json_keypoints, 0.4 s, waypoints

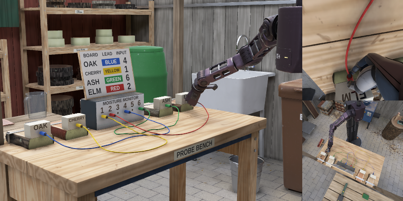R 257 -733 55, -7 -95 -30, 44 24 -87, 1, tips 8 29 103, 16 48 105, 5 38 53, -9 36 47, -18 35 43. Base. Camera 791 1395 478, -14 -97 -19, -99 15 0
{"arm": {"points": [265.3, -619.3, 91.3, 252.8, -736.1, 64.3, 262.1, -730.9, 45.9], "thumb": [7.6, 29.2, 103.3], "index": [16.0, 48.2, 105.4], "middle": [5.4, 38.1, 52.6], "ring": [-9.0, 36.3, 46.6], "little": [-18.3, 35.4, 42.8]}, "base": [0.0, 0.0, 0.000]}

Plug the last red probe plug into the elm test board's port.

{"arm": {"points": [264.3, -618.7, 93.7, 249.6, -735.6, 66.5, 261.8, -727.6, 41.3], "thumb": [8.6, 22.9, 103.6], "index": [15.8, 53.3, 105.7], "middle": [5.4, 38.2, 52.5], "ring": [-9.1, 36.5, 46.2], "little": [-17.9, 35.4, 42.9]}}
